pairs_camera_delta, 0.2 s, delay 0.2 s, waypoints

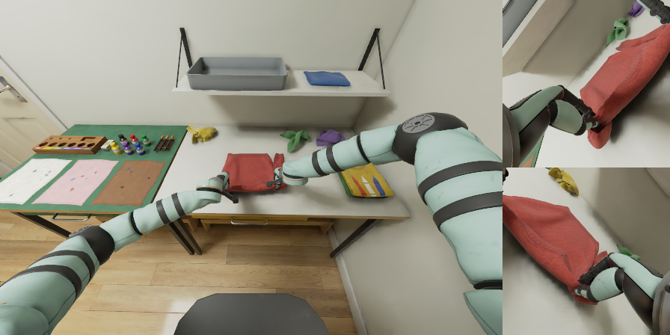R 108 72 705, -4 71 70, -9 -70 71, 0, tips 13 31 105, 19 41 105, 3 38 104. L -104 77 704, 2 49 87, -8 87 -49, 0, tips 15 -30 104, 18 -41 105, 4 -36 103. Base. Head 0 41. Camera 1406, 0 -69 -73

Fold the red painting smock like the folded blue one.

R: position x=-1 y=+43 z=+2 rotation rx=+1.6 ry=+4.6 rz=+1.6 thumb thumb_x=+5 thumb_y=+41 thumb_z=-27 index index_x=-6 index_y=-30 index_z=-19 middle middle_x=+2 middle_y=-12 middle_z=-8 | L: position x=+0 y=+40 z=+3 rotation rx=+11.7 ry=-2.1 rz=-3.0 thumb thumb_x=+5 thumb_y=-41 thumb_z=-27 index index_x=-6 index_y=+29 index_z=-20 middle middle_x=+1 middle_y=+10 middle_z=-8 | base forward=+0 left=+0 turn_left=+0.0 | head pan=-0.1 tilt=+0.0
